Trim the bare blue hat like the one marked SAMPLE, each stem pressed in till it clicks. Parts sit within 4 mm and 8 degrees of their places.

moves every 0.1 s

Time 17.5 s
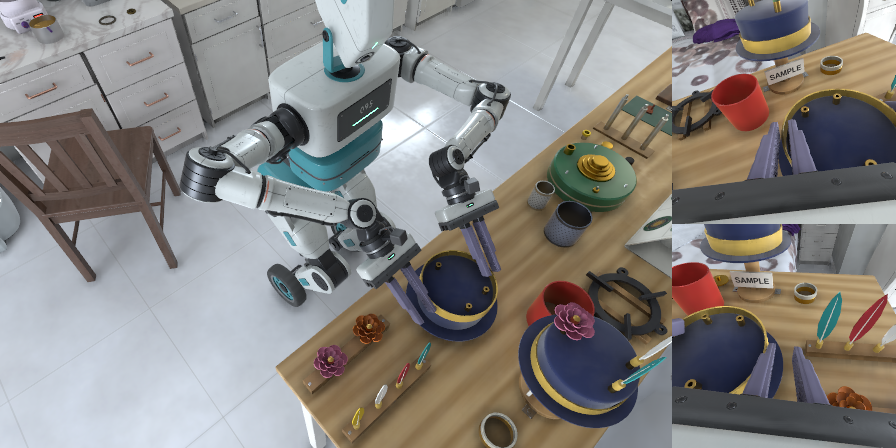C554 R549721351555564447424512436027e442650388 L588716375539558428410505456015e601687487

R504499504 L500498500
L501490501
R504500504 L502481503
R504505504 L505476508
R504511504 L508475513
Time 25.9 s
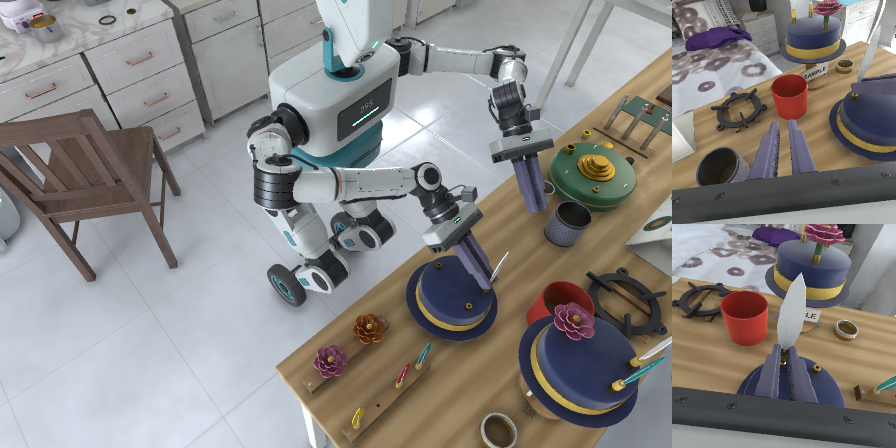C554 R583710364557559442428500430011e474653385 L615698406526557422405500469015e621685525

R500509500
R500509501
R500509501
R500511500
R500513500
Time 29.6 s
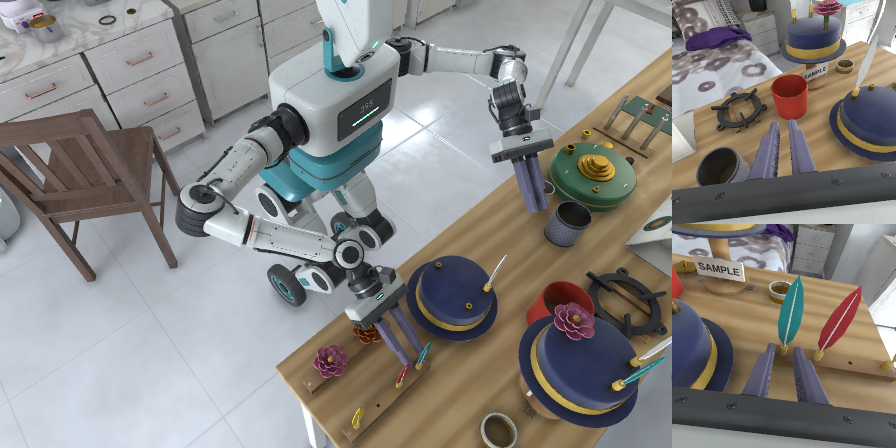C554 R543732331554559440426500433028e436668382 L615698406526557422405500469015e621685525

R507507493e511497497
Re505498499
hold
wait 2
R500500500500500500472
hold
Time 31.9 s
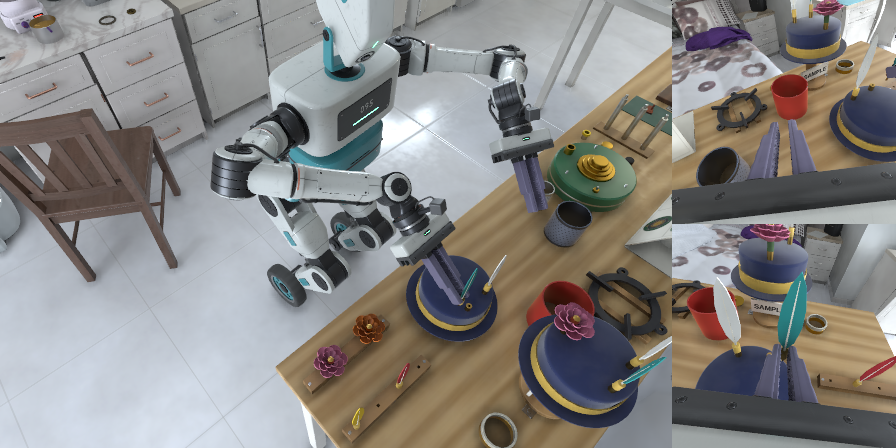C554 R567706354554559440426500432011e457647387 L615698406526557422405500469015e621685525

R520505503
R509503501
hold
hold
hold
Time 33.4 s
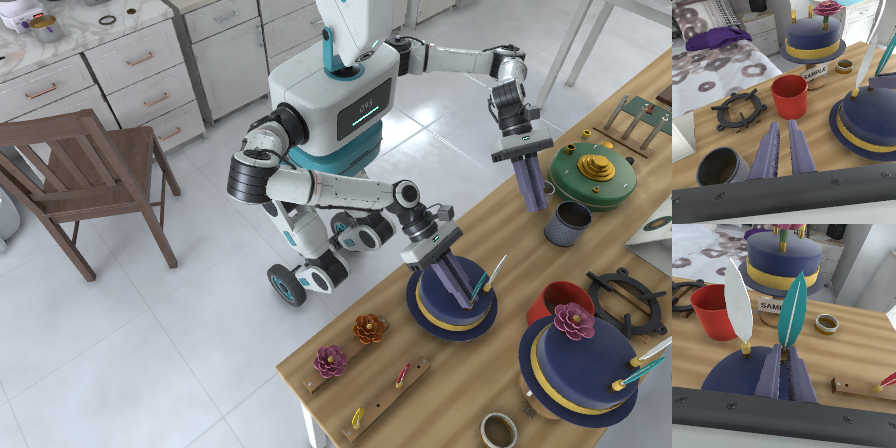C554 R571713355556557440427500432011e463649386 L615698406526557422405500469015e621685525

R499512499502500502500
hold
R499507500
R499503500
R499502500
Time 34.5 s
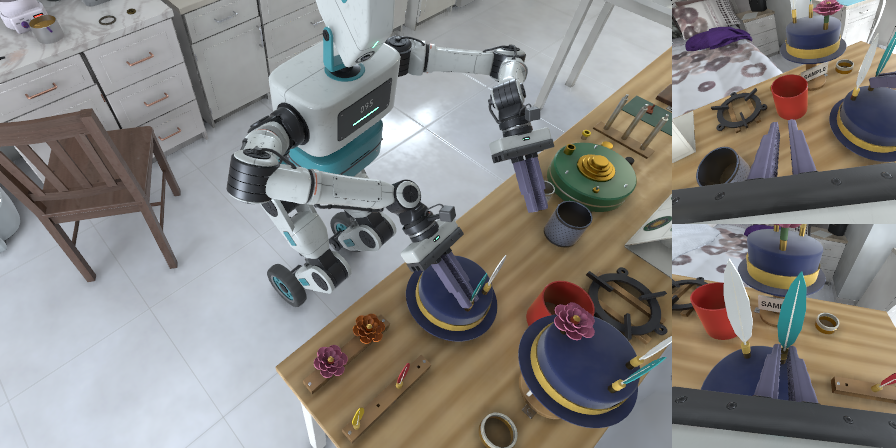C554 R571713355556559441427500431011e463649386 L615698406526557422405500469015e621685525

R500501500500500500540
R501500500500500500540
R500500500500501500525
hold
R500500500500500500500
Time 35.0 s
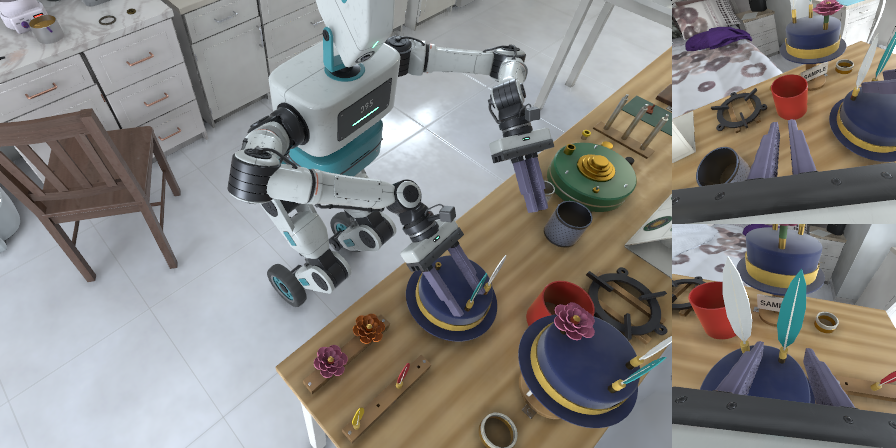C554 R571713355555559441427500432074e463649386 L615698405526557422405500469015e621685525

hold
hold
R496496503
R490488510
R478484513500499500500
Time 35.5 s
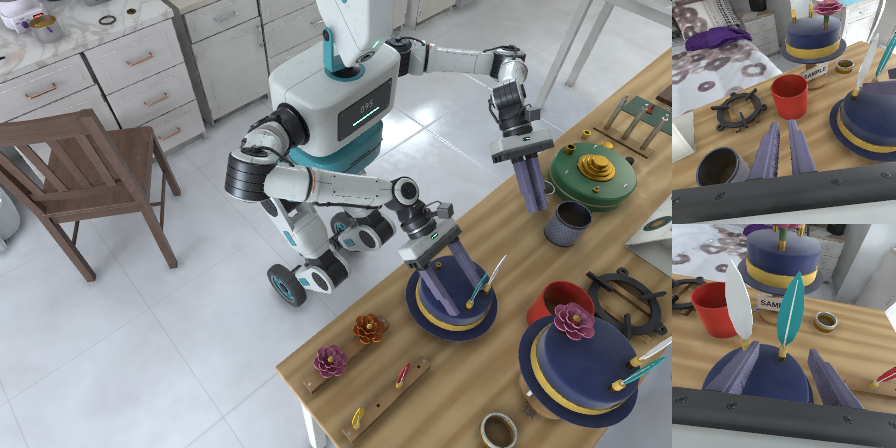C554 R569711357555559441427500432076e461647387 L615698405526557422405500469015e621685525

R463486510500498500500
R453491503500497500500
R450495497501495501500e436526501
R449498493501495501500
R449501490500495501500
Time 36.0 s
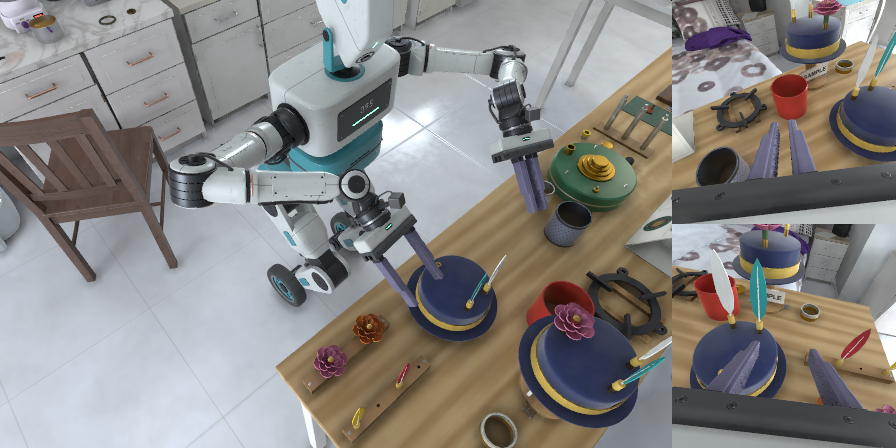C554 R545706358559559445432500427076e431657388 L615698405526557422405500469015e621685525

R450503488500495501500
R450505486501495501500
R451507484501495501500
R452509483500495501500e477584521
R453511480500495501500e487573524
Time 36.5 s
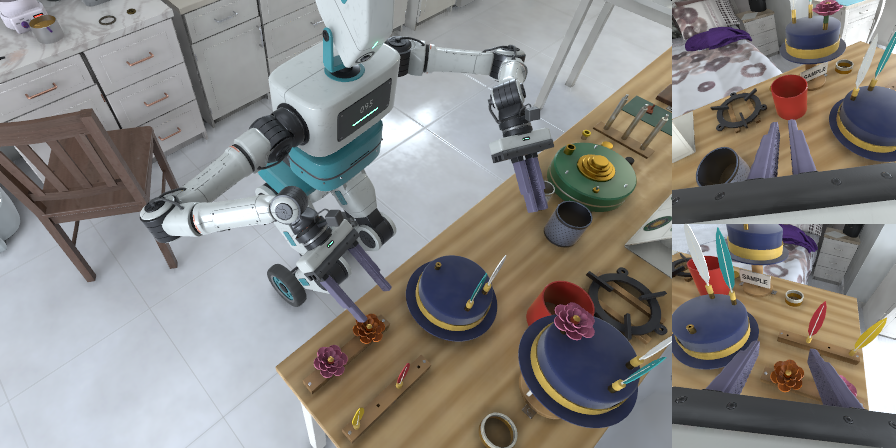C554 R521708352564559451439500421076e407697397 L615698405526557422405500469015e621685525

R454514478500495501500e492558526
R456518476500495501500e495544524
R457520473500496501500
R466524472501497501500
R481530472501497501500
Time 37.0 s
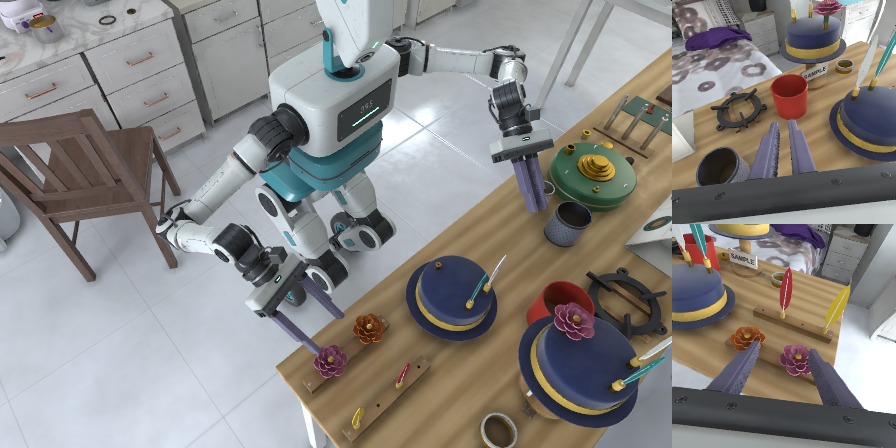C554 R496718338568560458447500415076e405720409 L615698406526557422405500469015e621685525

R497532475
R510528481
R515521488
R513514493
R507509496
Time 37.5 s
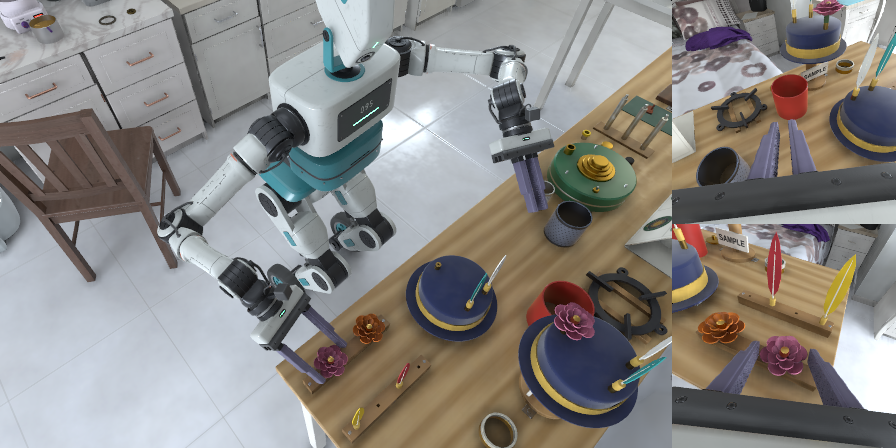C554 R500731329568561459449500414076e406720407 L615698406526557422405500469015e621685525

hold
hold
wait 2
R501500500500500500483
hold
hold
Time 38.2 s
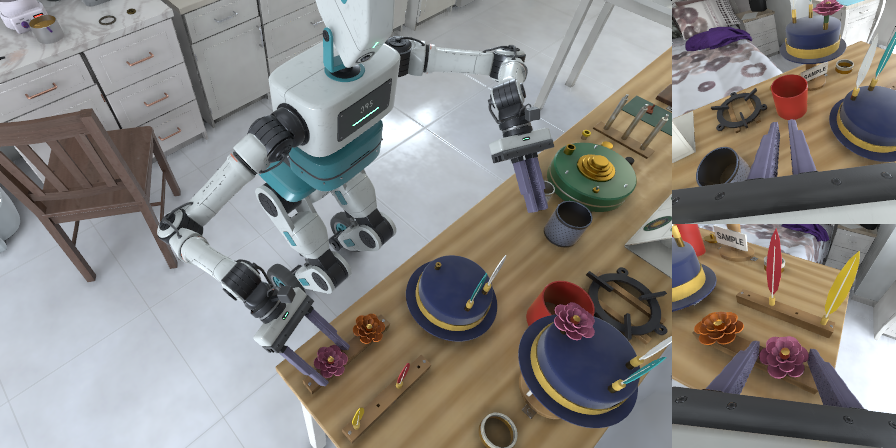C554 R500732329568561459448500414076e406719407 L615698405526557422405500469015e621685525

hold
hold
hold
R500493500
R500480500
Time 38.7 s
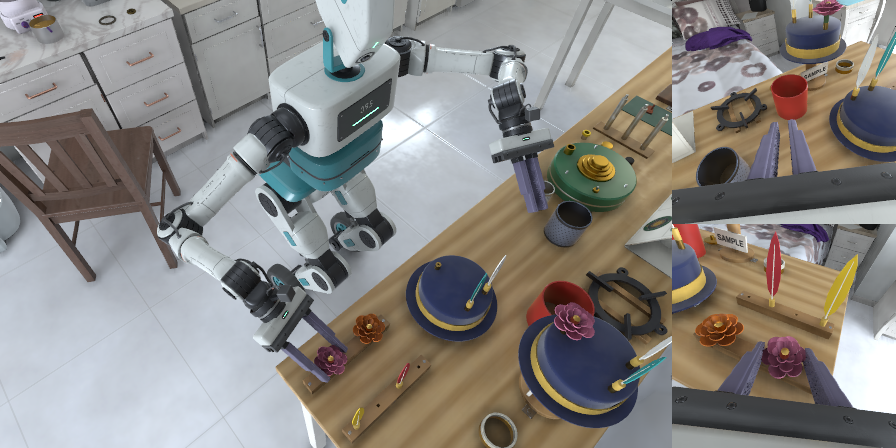C554 R500730328568561459448500414060e406719406 L615698405526557422405500469015e621685525

R505469504
R513463511
R523463519
R531469527
R536478531
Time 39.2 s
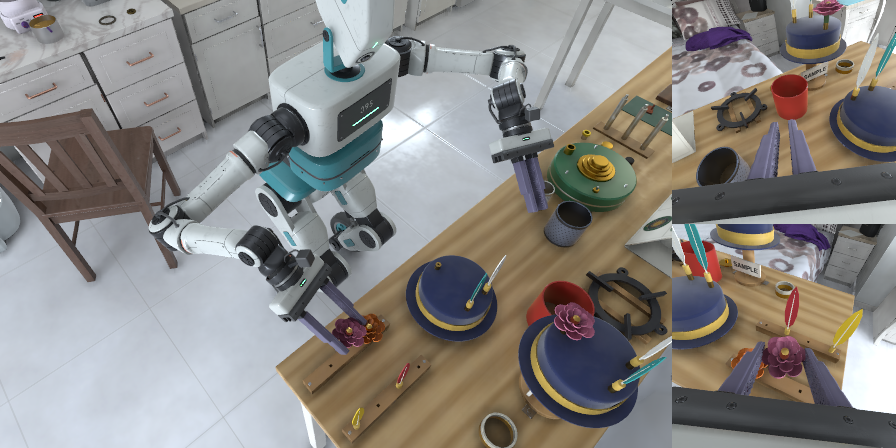C554 R512712338568561459448500414060e407707399 L615698406526557422405500469015e621685525

R539485533500499499500
R540489533
R540491534
R540491534e516435491
R540491535e524435493
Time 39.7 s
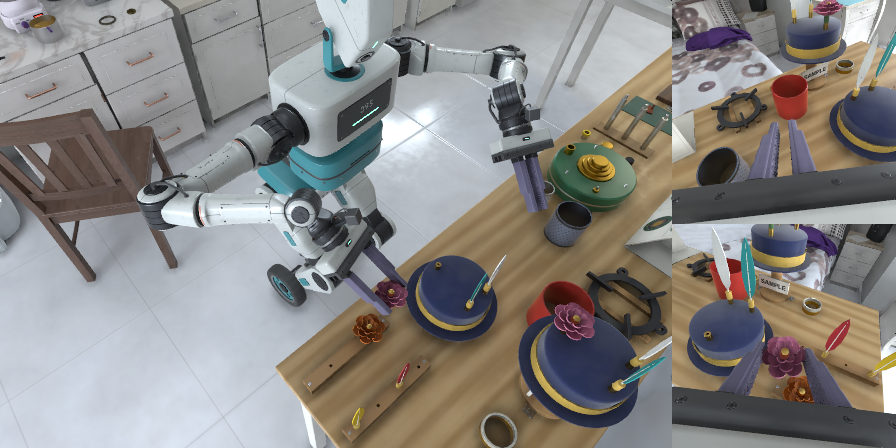C554 R533706356568561459448500414060e412678393 L615698405526557422405501469015e621685525

R541491535e532438495
R541491534e539445497
R541494534e543454498
R540498534e546462499
R534503529
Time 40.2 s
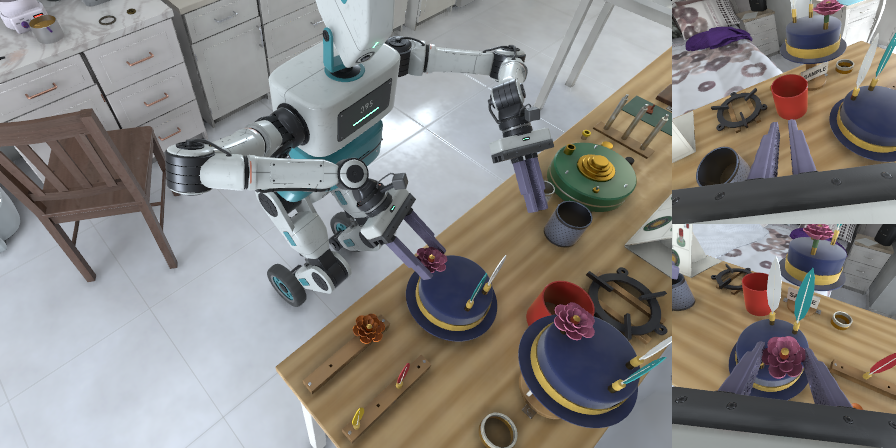C554 R553703373568561459449500414060e434649391 L615698406526557422405501469015e621685525

R525508522
R515508513
R506504505
hold
R500500500500499500500
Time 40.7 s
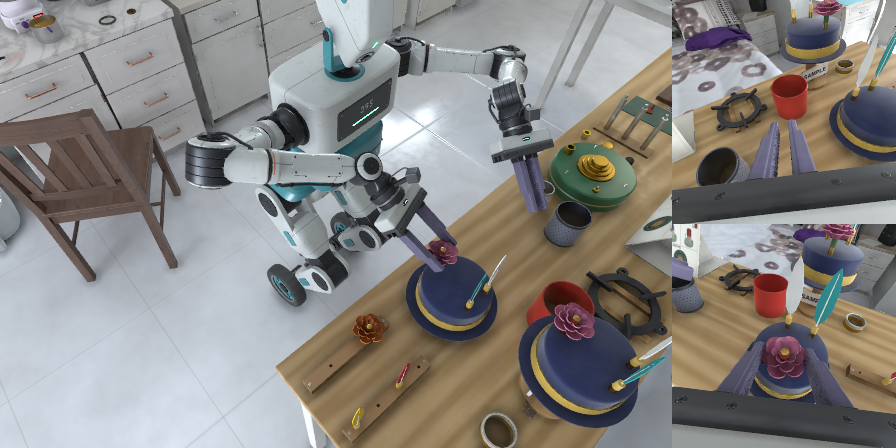C554 R561706379569560460449500414063e444644391 L615698405526557422405500469015e621685525

hold
hold
R499501499
R499503499
R500507500
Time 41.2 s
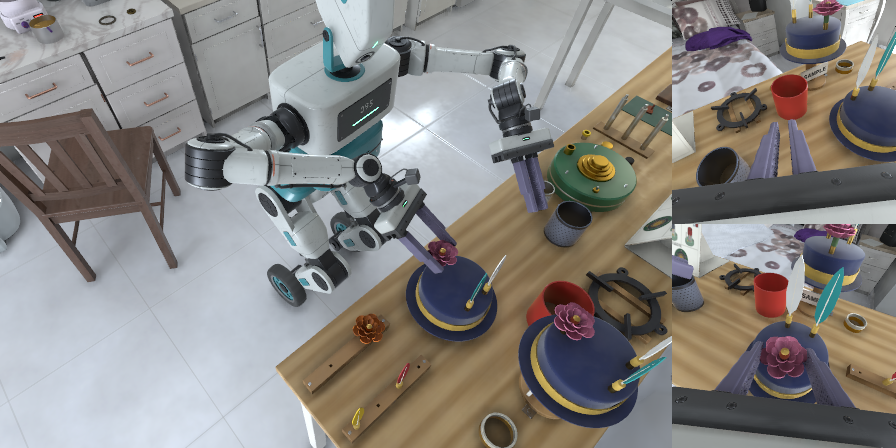C554 R561707379569560460450500414064e444645391 L615698405526557422405500469015e621685525

R500508500
R500505500
hold
hold
R500504500
R500508500
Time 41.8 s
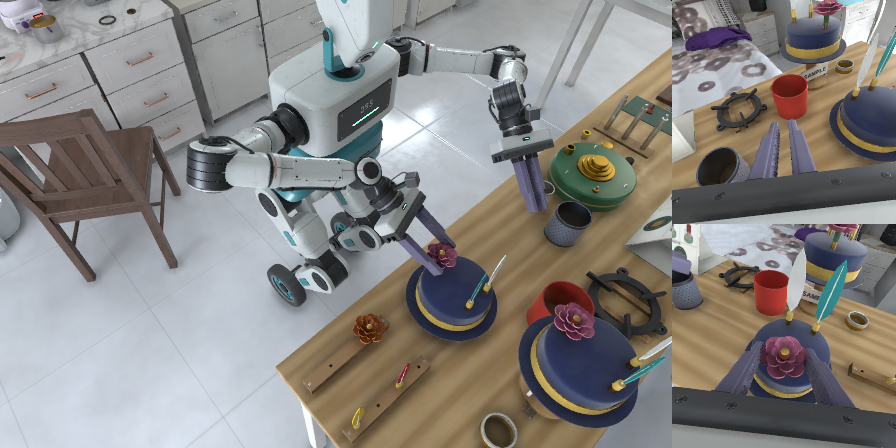C554 R561709379569560460450500414065e445646390 L615698406526557422405500469015e621685525

R500510500
R500509500
R499510500
R499511500
R499512500
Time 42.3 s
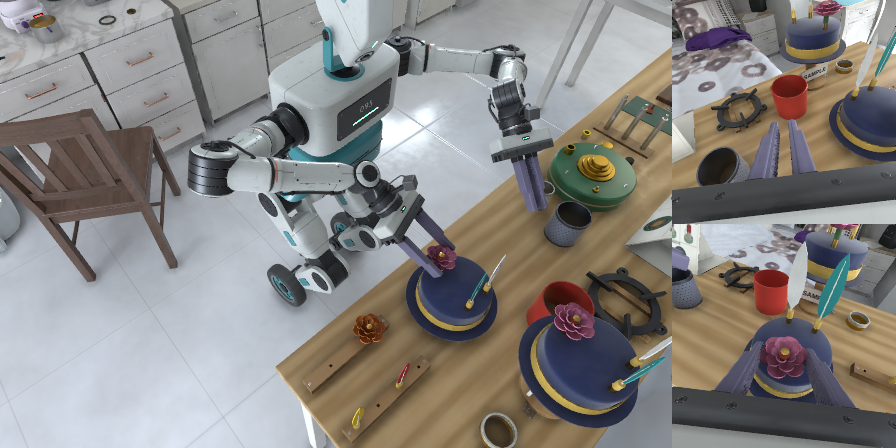C554 R561711379570559459450500414065e445648389 L615698406526557422405500469015e621685525

R499511500
R499507500
R499502500
R499501500
hold
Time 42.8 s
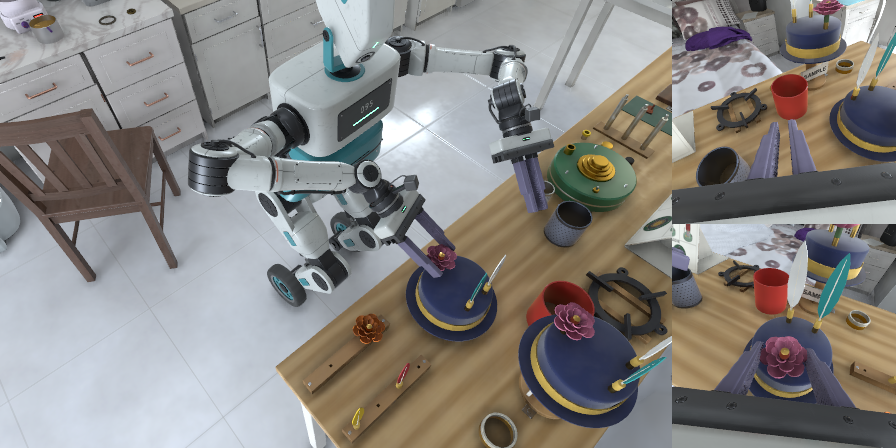C554 R561711379569560460450500414065e445647389 L615698406526557422405500469015e621685525

hold
hold
R499501500500500500515
hold
hold
hold
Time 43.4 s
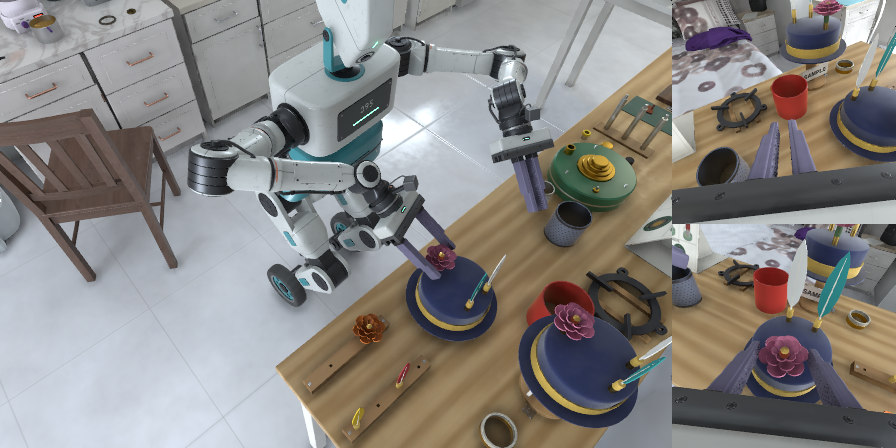C554 R561712379569560460450500414080e445647389 L615698405526557422405500469015e621685525

hold
hold
R500498501
R494491504
R486483508
R478475512
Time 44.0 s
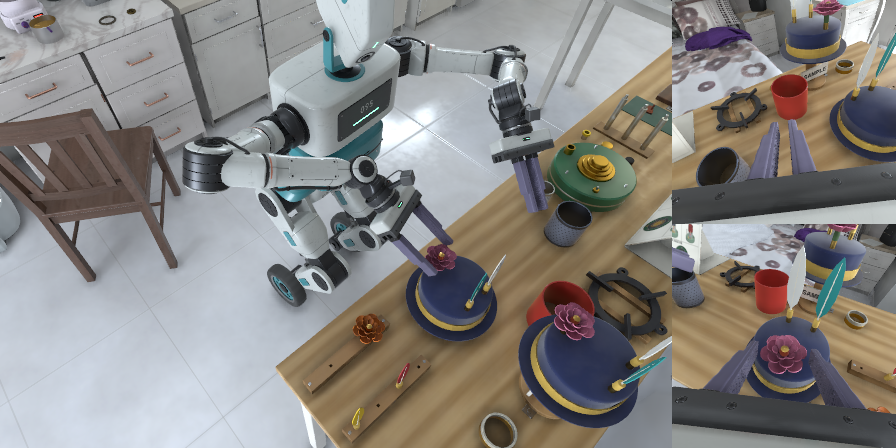C554 R558708381569560460450500414080e441646391 L615698405526557422405500469015e621685525

R475469515
R474465515
R474465515
R478469513
R483475510
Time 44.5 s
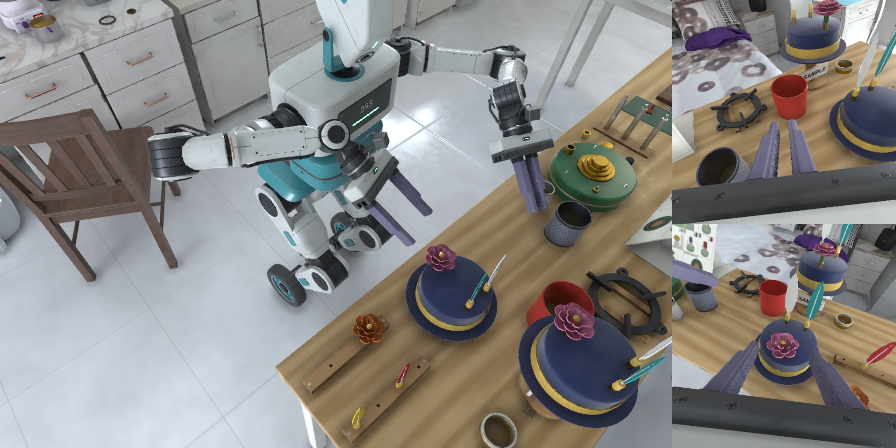C554 R544690389569560460450500414080e425647398 L615698406526557422405500469015e621685525

R491486506
hold
hold
R500500499
hold
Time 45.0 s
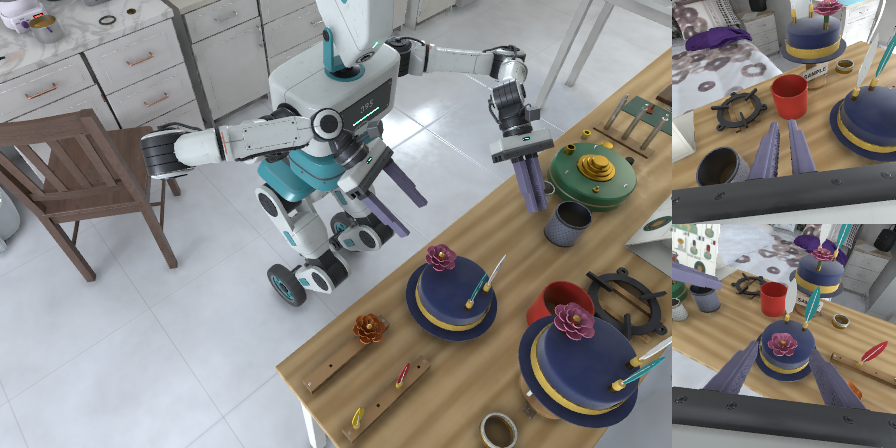C554 R542687390569560460450500414080e422647399 L615698406526557422405500469015e621685525

hold
hold
hold
hold
hold
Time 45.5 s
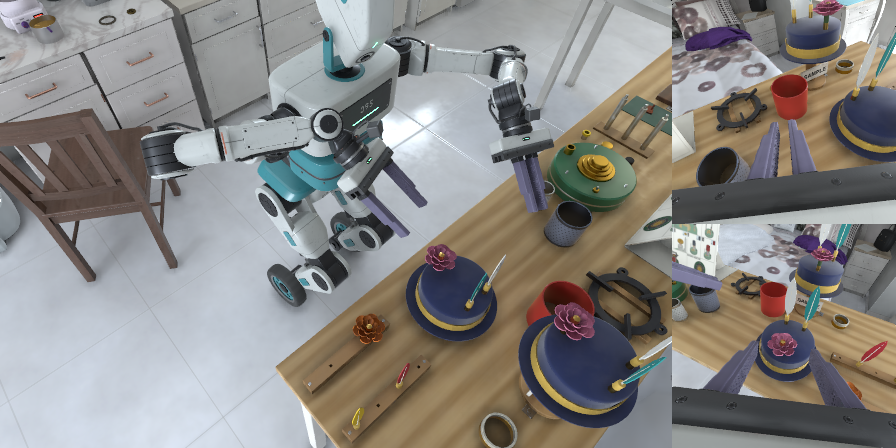C554 R542687390569560460450500414080e422648399 L615698405526557422405500469015e621685525

hold
hold
hold
hold
hold
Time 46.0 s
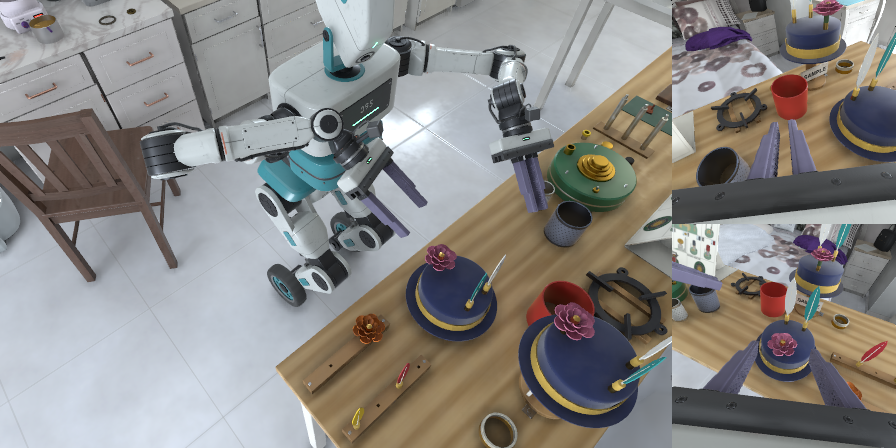C554 R542687390569560460450500414080e422648399 L615698405526557422405500469015e621685525

done
